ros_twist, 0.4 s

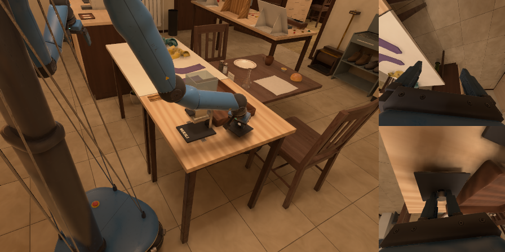R 529 -529 858, 51 -8 -85, 18 98 1, 25. L 452 382 1112, 38 17 -91, -41 91 0, 94. Base. Camera -412 -634 1555, 72 29 -63, 42 -90 6

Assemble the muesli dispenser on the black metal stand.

right_twist: {linear: {x: -0.109, y: 0.007, z: 0.208}, angular: {x: -0.21, y: 0.08, z: -0.16}}
right_gripper: {position: 0.001}
left_twist: {linear: {x: 0.000, y: 0.000, z: 0.000}, angular: {x: 0.00, y: 0.00, z: 0.00}}
left_gripper: {position: 0.094}
cmd_vel: {linear: {x: 0.000, y: 0.000}, angular: {z: 0.000}}
